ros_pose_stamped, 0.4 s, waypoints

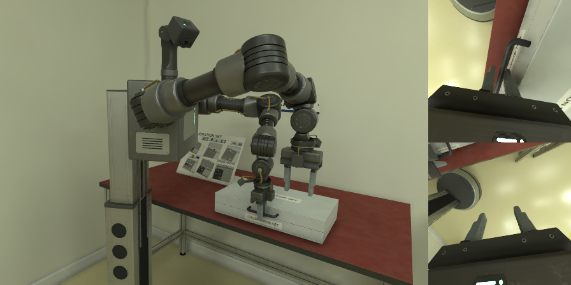R 520 -232 263, 1 0 -100, 91 -42 0, 60. L 428 -3 65, 4 10 -99, 42 90 11, 20. Base. Camera 370 -1086 553, -13 97 -19, 99 13 3
right_pose: {position: {x: 0.5195, y: -0.2315, z: 0.2630}, orientation: {x: 0.844, y: 0.537, z: 0.002, w: 0.001}}
right_gripper: {position: 0.0602}
left_pose: {position: {x: 0.4275, y: -0.0026, z: 0.0654}, orientation: {x: 0.217, y: 0.975, z: 0.052, w: 0.011}}
left_gripper: {position: 0.0199}
base: {forward: 0.0000, left: 0.0000, turn_left: 0.000}

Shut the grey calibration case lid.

right_pose: {position: {x: 0.5194, y: -0.2316, z: 0.2630}, orientation: {x: 0.844, y: 0.537, z: 0.002, w: 0.001}}
left_pose: {position: {x: 0.4259, y: -0.0040, z: 0.0950}, orientation: {x: 0.217, y: 0.975, z: 0.052, w: 0.011}}
base: {forward: 0.0001, left: 0.0000, turn_left: 0.000}
